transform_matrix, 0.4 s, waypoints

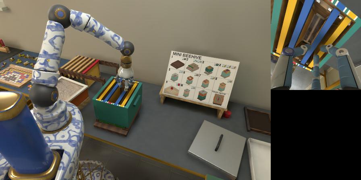R 303 -336 256, 4 8 -100, -35 -93 -9, 28, tips 0 -24 147, 17 12 145, -17 12 145. Base. Camera -522 -382 884, 78 -2 -62, -2 -100 0
matrix: 0.936 -0.350 0.037 0.303 -0.352 -0.933 0.078 -0.336 0.007 -0.086 -0.996 0.256; gripper: 0.028; thumb: 0.000 -0.024 0.147; index: 0.017 0.012 0.145; middle: -0.017 0.012 0.145
base: 0.000 0.000 0.000

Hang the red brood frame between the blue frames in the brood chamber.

matrix: 0.936 -0.352 0.035 0.303 -0.353 -0.932 0.082 -0.336 0.004 -0.089 -0.996 0.273; gripper: 0.032; thumb: 0.000 -0.024 0.146; index: 0.020 0.012 0.147; middle: -0.020 0.012 0.146
